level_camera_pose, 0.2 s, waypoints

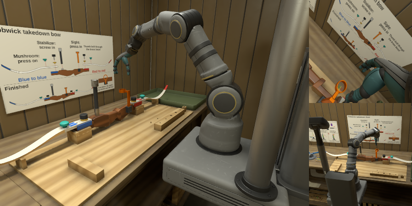R -165 123 923, 0 100 0, -86 0 51, 71, tips 13 -2 104, 20 81 105, 5 81 105. Base. Camera 388, 1 29 96, 100 -3 0
R459531481500600500414500551071t500500500i500500500m500500500 B500500500

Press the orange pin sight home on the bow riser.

done
